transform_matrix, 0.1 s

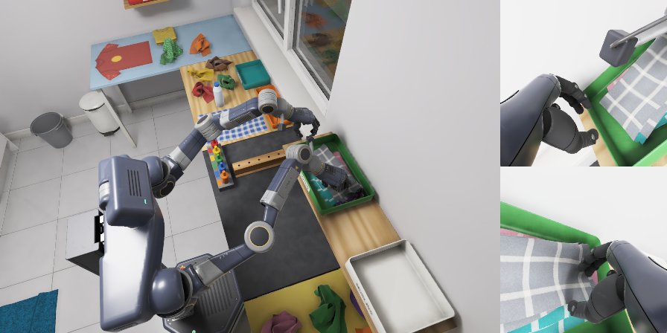R 718 2 388, 16 -9 -98, 85 -49 18, 46, tips 15 17 125, 24 77 125, 7 77 125, -10 40 66, -21 39 59. L 693 220 462, 21 -4 -98, -95 21 -21, 31, tips 16 -23 125, 24 -70 125, 7 -69 125, -10 -41 66, -21 -39 59. Base. Camera 294 -445 1338, 13 55 -82, 95 -30 -6
right matrix: 0.495 0.855 0.157 0.718 0.869 -0.486 -0.094 0.002 -0.004 0.183 -0.983 0.388; gripper: 0.046; thumb: 0.015 0.017 0.125; index: 0.024 0.077 0.125; middle: 0.007 0.077 0.125; ring: -0.010 0.040 0.066; little: -0.021 0.039 0.059
left matrix: -0.212 -0.955 0.207 0.693 -0.977 0.208 -0.044 0.220 -0.001 -0.212 -0.977 0.462; gripper: 0.031; thumb: 0.016 -0.023 0.125; index: 0.024 -0.070 0.125; middle: 0.007 -0.069 0.125; ring: -0.010 -0.041 0.066; little: -0.021 -0.039 0.059
base: 0.000 0.000 0.000

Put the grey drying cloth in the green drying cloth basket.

right matrix: 0.506 0.848 0.157 0.715 0.862 -0.498 -0.089 -0.004 0.003 0.181 -0.983 0.378; gripper: 0.047; thumb: 0.015 0.016 0.125; middle: 0.007 0.078 0.125; ring: -0.010 0.040 0.067
left matrix: -0.211 -0.955 0.209 0.693 -0.977 0.207 -0.044 0.220 -0.001 -0.214 -0.977 0.462; gripper: 0.032; thumb: 0.015 -0.023 0.125; ring: -0.010 -0.041 0.065; little: -0.021 -0.040 0.059
